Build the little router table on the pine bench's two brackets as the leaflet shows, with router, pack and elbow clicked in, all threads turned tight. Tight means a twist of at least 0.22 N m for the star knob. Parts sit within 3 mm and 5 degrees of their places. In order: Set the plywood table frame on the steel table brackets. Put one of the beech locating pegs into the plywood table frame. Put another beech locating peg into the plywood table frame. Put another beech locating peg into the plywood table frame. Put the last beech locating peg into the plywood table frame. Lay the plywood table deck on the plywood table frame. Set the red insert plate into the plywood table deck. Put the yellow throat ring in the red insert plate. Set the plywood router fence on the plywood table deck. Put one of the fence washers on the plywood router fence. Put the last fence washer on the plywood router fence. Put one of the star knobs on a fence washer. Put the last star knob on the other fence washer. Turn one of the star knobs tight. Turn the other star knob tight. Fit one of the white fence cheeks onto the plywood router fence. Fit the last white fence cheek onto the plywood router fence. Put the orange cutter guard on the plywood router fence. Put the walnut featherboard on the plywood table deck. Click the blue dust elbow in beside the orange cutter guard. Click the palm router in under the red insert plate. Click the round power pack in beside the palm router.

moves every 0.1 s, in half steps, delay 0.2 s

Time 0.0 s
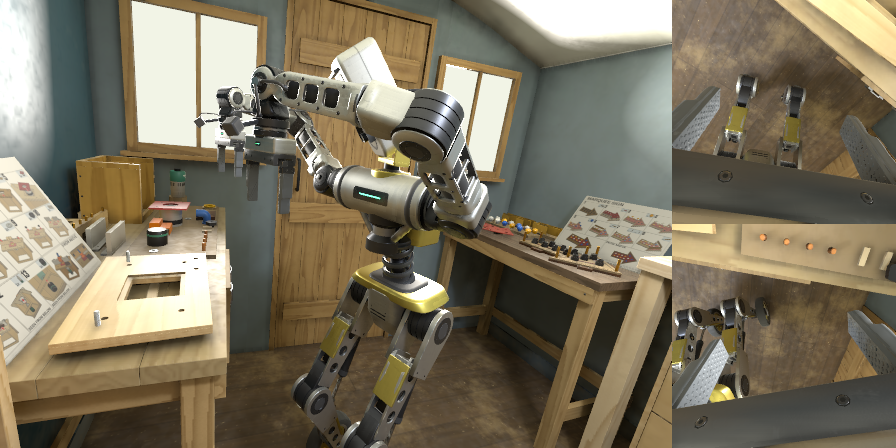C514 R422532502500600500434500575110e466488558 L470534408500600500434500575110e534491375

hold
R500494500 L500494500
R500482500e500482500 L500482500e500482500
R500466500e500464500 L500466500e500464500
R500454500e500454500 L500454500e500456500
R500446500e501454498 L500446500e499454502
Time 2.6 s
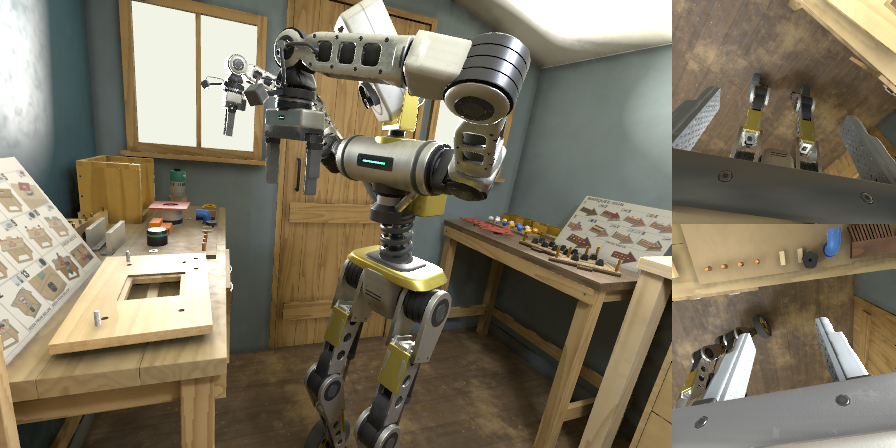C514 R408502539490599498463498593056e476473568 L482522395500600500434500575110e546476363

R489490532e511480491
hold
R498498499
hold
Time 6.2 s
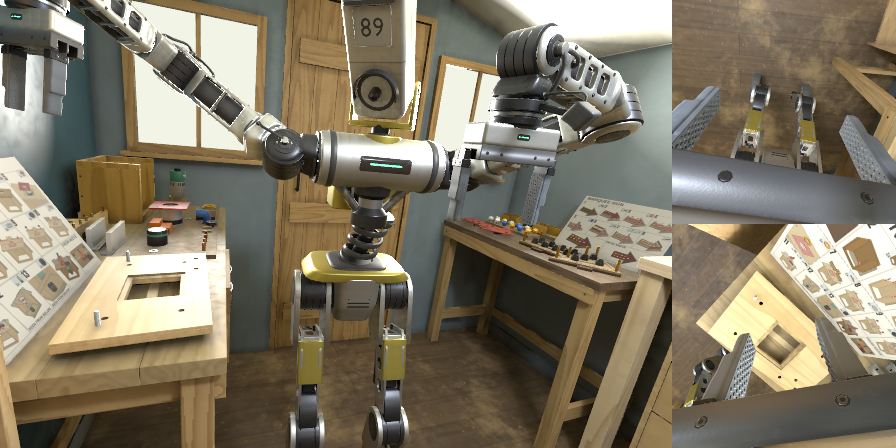C514 R394500376495599488401497515056e409470449 L563522374500600500403500476110e621476416

B437495573
B441496568
L499500497 B448497561
B456498553
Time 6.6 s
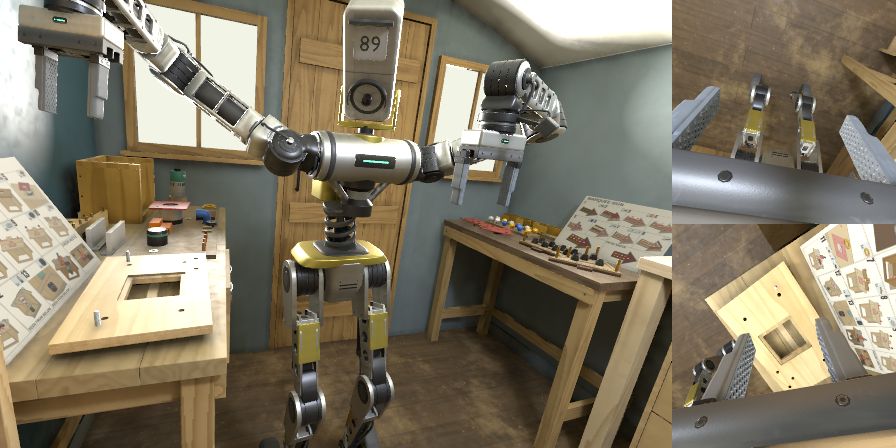C514 R408500375498599487400497493056e407470450 L573522412500600500411500455110e621476465

B464499542
R499502497 B474499530
B485499517
R498502499 L498502495 B495500505
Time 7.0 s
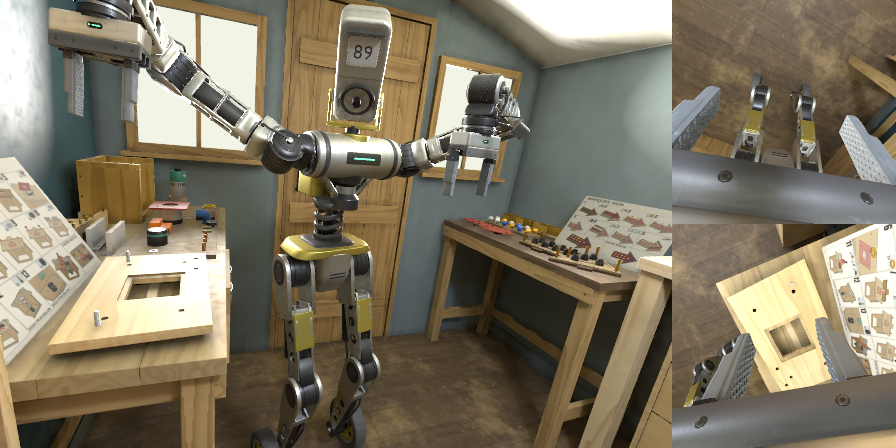C514 R416500377500599487402497480056e405470451 L575522435500600499417500444110e615476494

R499502497 L500502494 B500500494
B500500484
B498500475
B497501466
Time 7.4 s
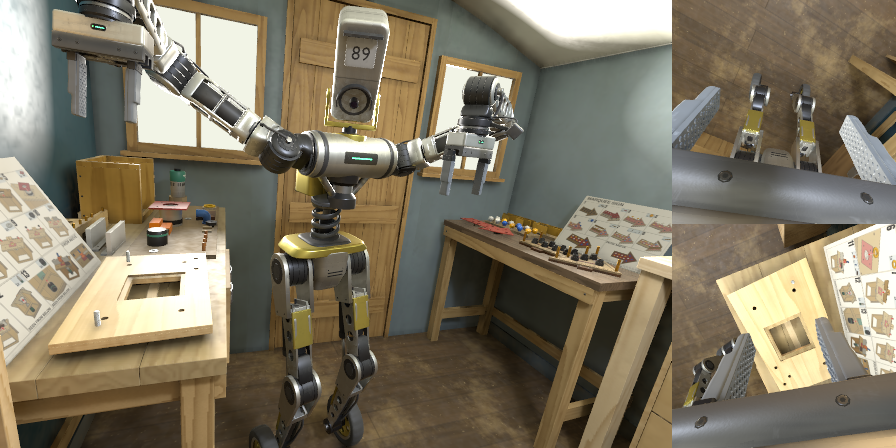C514 R414500378500599487402497481056e403470453 L574522434500600500417500444110e614476493

L497500501 B496500458
R499500502 B496500451
R497500501 L498500499 B495500444
B495501437
